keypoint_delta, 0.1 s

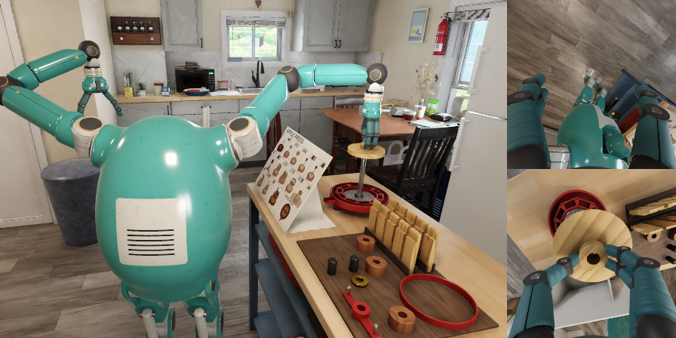R 405 330 1116, -1 100 -1, -4 -1 -100, 33, tips 0 -25 145, 12 25 147, -12 25 147. L -591 267 1255, 0 100 0, 76 0 65, 126, tips 0 75 145, 12 -74 147, -12 -74 147. Base. Camera 605, 0 36 93, 100 -1 0

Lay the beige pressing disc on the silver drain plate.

R509501532500501484501500514t500529487i500476491m500475491 L500500500 B500500500
